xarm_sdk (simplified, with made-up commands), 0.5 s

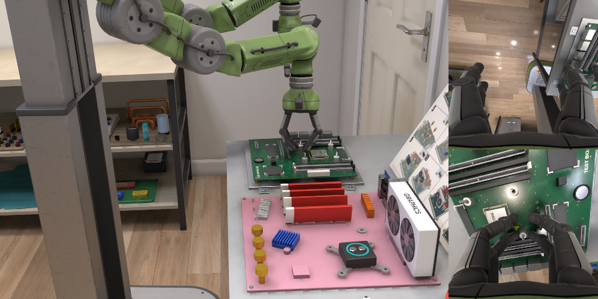R 453 72 35, -1 -17 -99, -100 10 0, 15, tips 18 -16 147, 18 15 147, -18 16 147, -18 -16 147. L 435 356 168, 0 0 -100, 13 -99 0, 126, tips 18 74 147, 18 -74 147, -18 -74 147, -18 74 147. Base. Camera 368 -1186 588, -8 91 -41, 100 7 -4
right.set_servo_cartesian([452.6, 72.5, 35.1, -179.8, -9.7, -95.7])
right.set_gripper_position(104)
right.move_thumb(18.4, -16.0, 146.9)
right.move_index(18.4, 15.5, 146.7)
right.move_middle(-18.4, 16.0, 146.9)
right.move_ring(-18.4, -16.1, 146.6)
left.set_servo_cartesian([435.3, 356.4, 168.3, 179.9, 0.2, 7.6])
left.set_gripper_position(850)
left.move_thumb(18.4, 74.0, 146.6)
left.move_index(18.4, -74.1, 146.5)
left.move_middle(-18.4, -74.1, 146.5)
left.move_ring(-18.4, 74.1, 146.5)
base.move(0.0, 0.0, 0.0)

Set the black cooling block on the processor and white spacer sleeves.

right.set_servo_cartesian([453.5, 65.7, 52.4, -179.8, -9.7, -95.7])
right.set_gripper_position(242)
right.move_thumb(18.4, -28.0, 146.7)
right.move_index(18.4, 27.8, 146.8)
right.move_middle(-18.4, 28.1, 146.7)
right.move_ring(-18.4, -28.2, 146.5)
left.set_servo_cartesian([435.1, 356.3, 168.5, 180.0, 0.2, 7.6])
base.move(0.0, 0.1, 0.0)
